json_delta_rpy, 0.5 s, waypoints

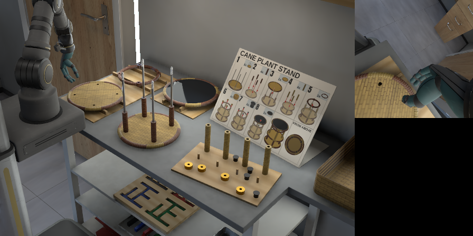R 363 218 73, 8 -66 -75, -10 74 -66, 35, tips 13 16 104, 18 63 106, 4 63 105. Base. Camera -672 -1302 1005, 63 56 -53, 67 -74 1

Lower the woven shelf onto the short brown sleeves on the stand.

{"arm": {"position": {"x": -4.5, "y": -9.4, "z": -39.0}, "rotation": {"roll": -0.6, "pitch": -0.5, "yaw": 0.7}, "thumb": {"thumb_x": -0.4, "thumb_y": 0.2, "thumb_z": 0.0}, "middle": {"middle_x": 0.0, "middle_y": 0.6, "middle_z": 0.0}}, "base": {"forward": -0.1, "left": 0.0, "turn_left": 0.0}}
